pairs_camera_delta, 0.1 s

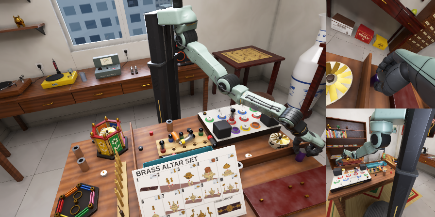R 706 220 888, 10 82 56, 98 2 -21, 26, tips 20 34 148, 31 79 150, 7 78 149, -13 48 76. Base. Camera 818, -10 -82 -56

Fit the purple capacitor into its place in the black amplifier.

position x=-1 y=-14 z=-9 grip=-15 thumb thumb_x=+3 thumb_y=+30 thumb_z=-10 index index_x=-2 index_y=-16 index_z=-5 middle middle_x=+0 middle_y=-14 middle_z=-5 ring ring_x=+0 ring_y=+0 ring_z=-2 | base forward=+0 left=+0 turn_left=+0.0
